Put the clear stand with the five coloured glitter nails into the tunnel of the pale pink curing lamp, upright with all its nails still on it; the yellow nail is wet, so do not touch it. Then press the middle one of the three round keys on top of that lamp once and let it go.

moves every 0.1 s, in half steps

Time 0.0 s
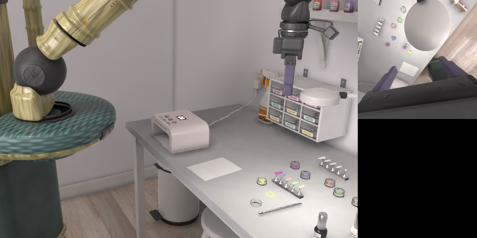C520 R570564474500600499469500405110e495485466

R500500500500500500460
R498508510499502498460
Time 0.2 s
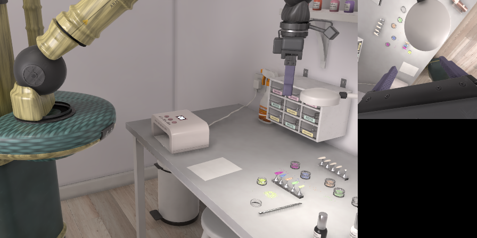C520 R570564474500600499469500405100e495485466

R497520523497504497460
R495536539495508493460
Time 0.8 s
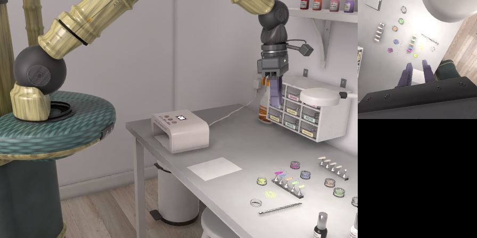C520 R568579488510599489454495411027e493486481

R492564553483526479500
R494562548483526479500
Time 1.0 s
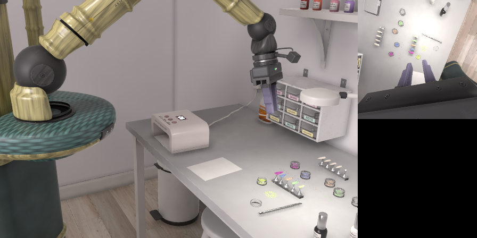C520 R567587495518596480443493418027e492488490

R496560543485526480500
R496560538485526480500
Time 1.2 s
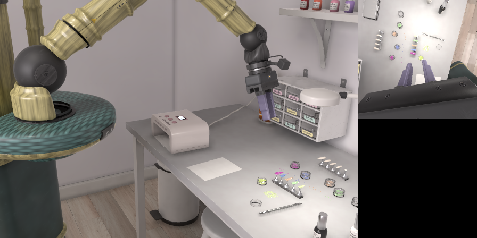C520 R567594500523593472435493424027e491493500

R497560536483526479500
R499564533483526479500
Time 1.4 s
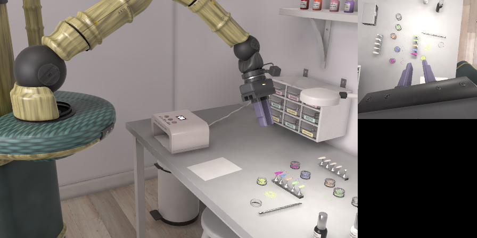C520 R567601503527589464428494431027e490499510

R499568529484526478500
R502576521484526478500
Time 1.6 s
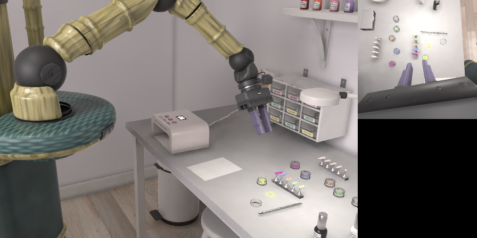C520 R567608506530585456421496439027e488508519

R504584516483524481500
R507584506487520484500
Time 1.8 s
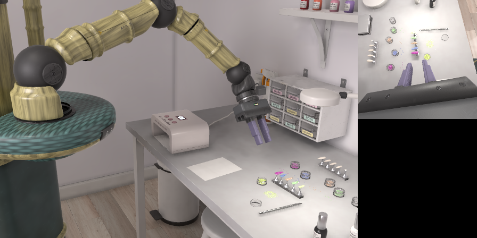C520 R568615508531581450417497445027e488520527

R508578494491514489500
R511560489495508493500
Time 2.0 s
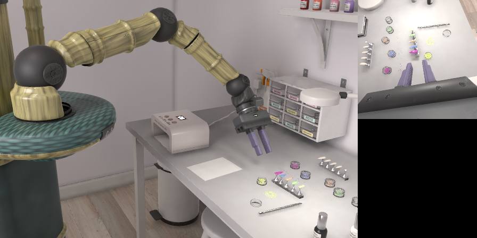C520 R569626507531577444413499450027e489530530

R508542488
R505522491
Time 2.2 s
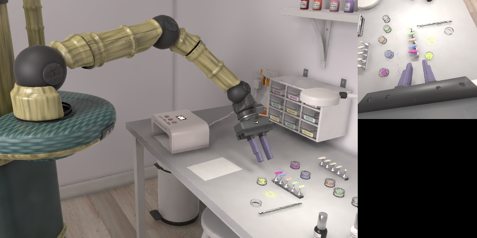C520 R570629506531576444413500451027e490536530

hold
hold
hold
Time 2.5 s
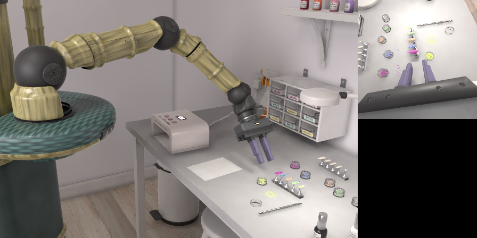C520 R570630505531577444413500451027e490536530

hold
R503510497
R505520491
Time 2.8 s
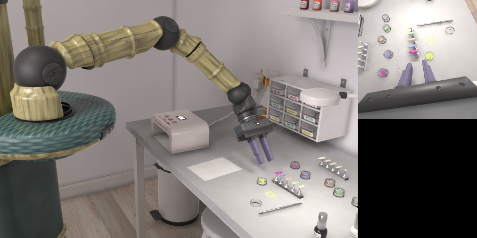C520 R570631505532577444413500451027e490537529

R511528485
R513530479
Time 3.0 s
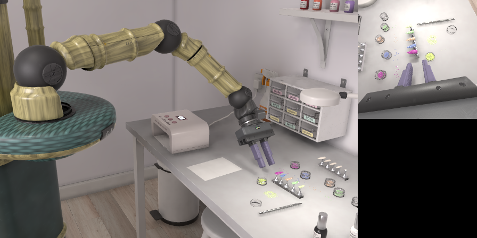C520 R571634504531577444413500451027e492540528

R514530477
R514526472
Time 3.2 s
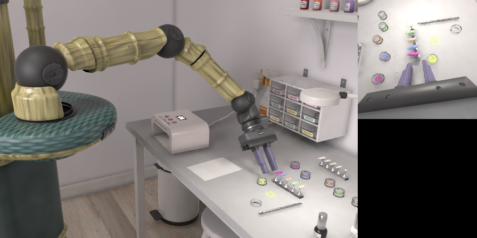C520 R573637501531577444413500451027e494543527

R512518476
R508512484
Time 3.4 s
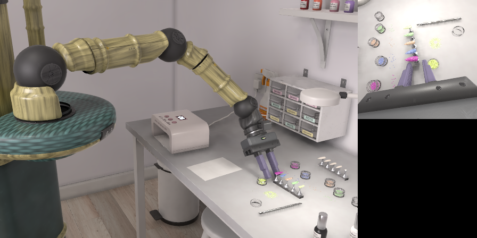C520 R574640498531577444413500451027e495545525

R507508491500500500500
R507504495
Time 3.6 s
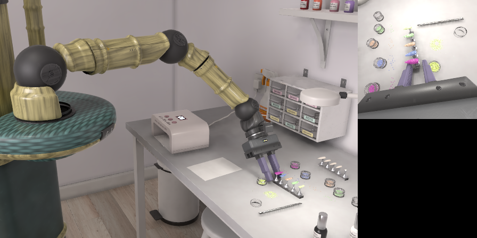C520 R575641496531577444413500451027e496546524

hold
hold
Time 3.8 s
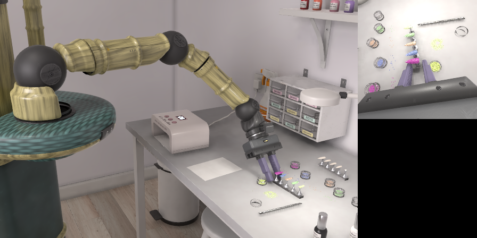C520 R575641497531577444413500451027e496546524

hold
R501500493
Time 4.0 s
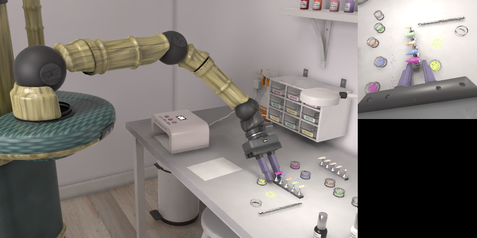C520 R575641497531577444413500451027e496546524

hold
R501498497500500500474
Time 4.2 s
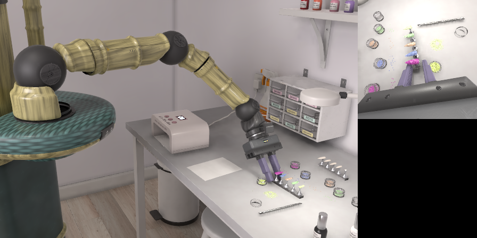C520 R575641496531577444413500451027e496546524

hold
hold
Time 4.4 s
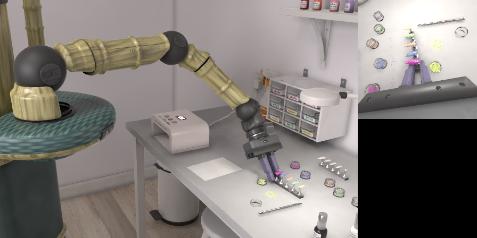C520 R576641496531577444413500451015e496546524

hold
hold
R498500501e493508509
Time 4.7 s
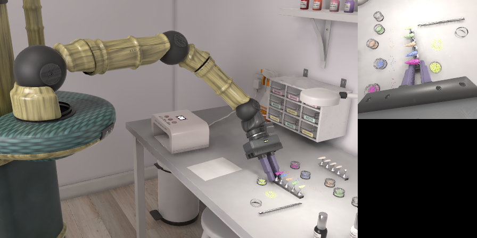C520 R576641496531577444413500451015e497546524

Re485514517
Re481520523
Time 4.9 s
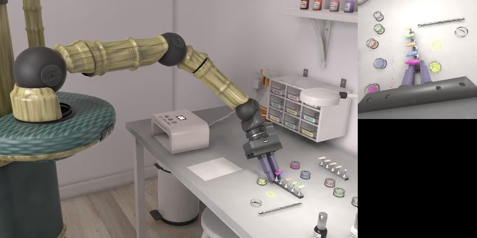C520 R575641496531577444413500451015e495548525

hold
Re479524522
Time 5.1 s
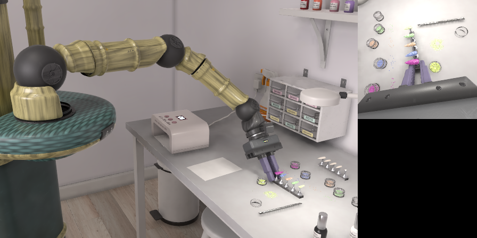C520 R576641496531577444413500451015e494549527

R499500498
hold
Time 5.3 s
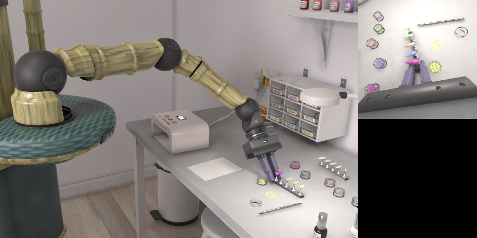C520 R575641496531577444413500451015e492552529

R501500497
R499500498
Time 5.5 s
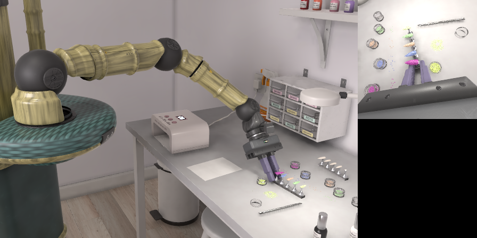C520 R576641496531577444413500451015e492552529

R499500498
hold
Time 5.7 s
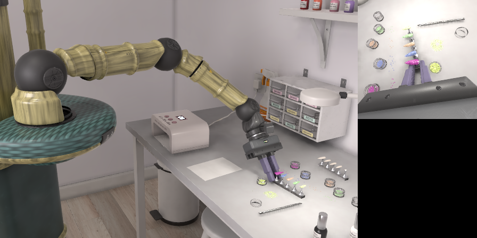C520 R576641496531577444413500451015e492552529

hold
hold
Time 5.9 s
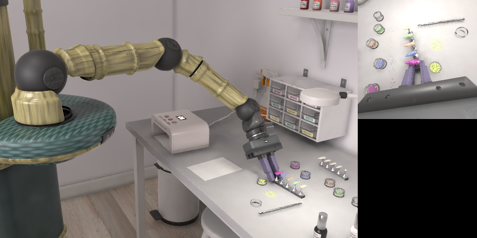C520 R575641496531577444413500451015e492552529

hold
R502500499
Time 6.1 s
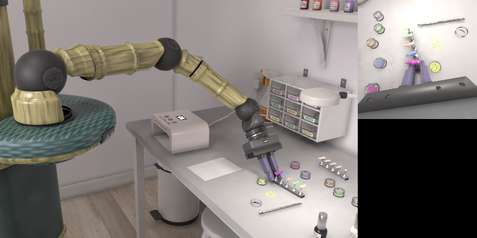C520 R575641496531577444413500451015e492552529

R501498497
R499494498
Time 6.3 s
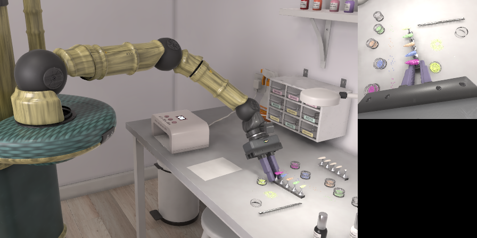C520 R576641496531577444413500451015e492552529

R491484499501498497500
R477474503
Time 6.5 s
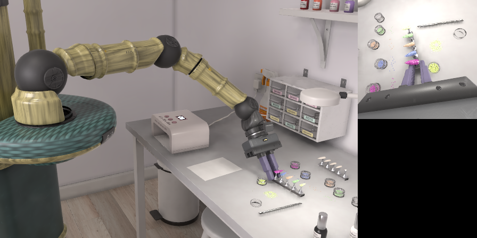C520 R574639496532577445413501450015e491550530

R452470505500494500500e433498563
R425474507498488501500
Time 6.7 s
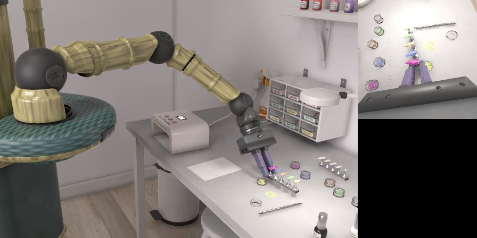C520 R569636496533577445414500448015e486548534

R404480514499482498500
R392484512499484498500
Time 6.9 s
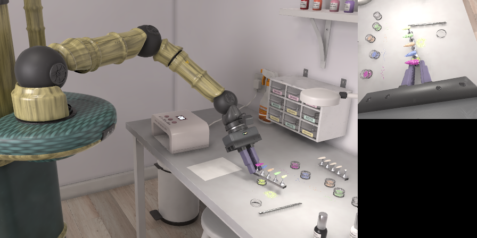C520 R561635498537577447417501444015e476544542

R391488515498484501500e389494561
R393494518498482501500
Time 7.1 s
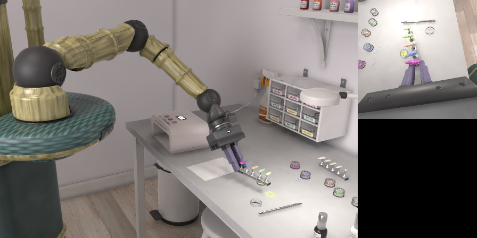C520 R549633499539577449420501439015e466541548

R393496523500480500500e350554562
R392498521500480500500e367528544
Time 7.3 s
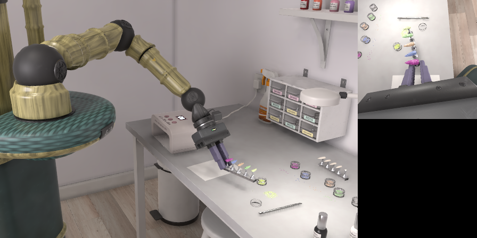C520 R539632501542576451424500435015e454541553

R387504530500476500500e389484529
R387500530500478500500e437426505
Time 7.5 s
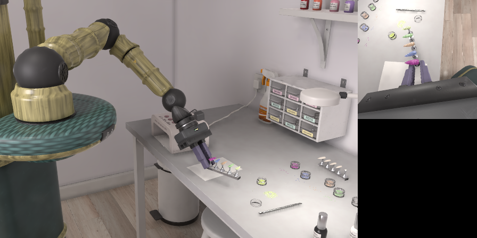C520 R524633505548576456432501426015e442541556

R400498526501482502500e496386480
R410500524498482501500e524392470
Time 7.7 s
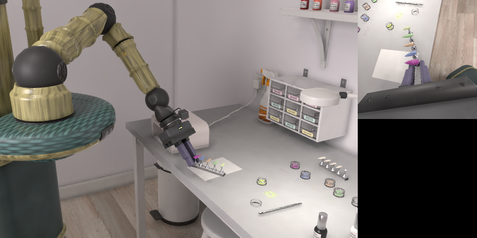C520 R513633508551576460438500422015e440529555

R418498527500482500500e516418476
R412498532500480500500
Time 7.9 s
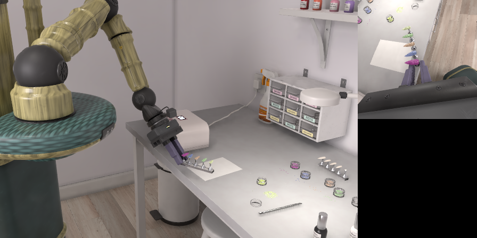C520 R504633511554576464444500417015e442519552

R404500540500476500500e462468496
R404500544500474500500e471468493
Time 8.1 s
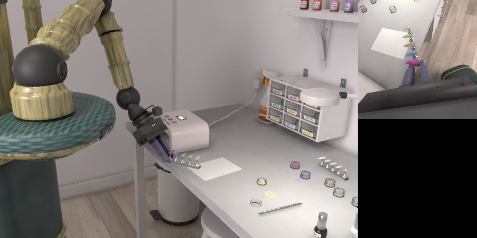C520 R493633516557576469452500412015e438516552

R408500549500474500500e481472491
R409502557500474500500e484480494
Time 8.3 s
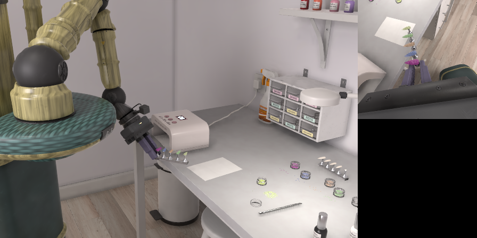C520 R485633520559576473459500409015e435512551

R410506565500472500500e490490498
R415510572500470500500e498500501
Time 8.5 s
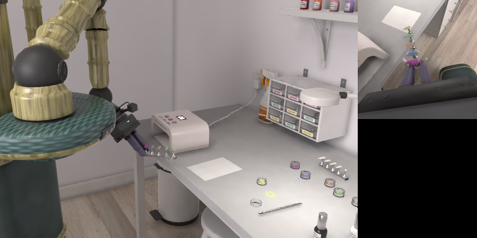C520 R476633527562576480468500405015e434511550

R425512579501468502500e505508502
R432514587501466502500e512514504
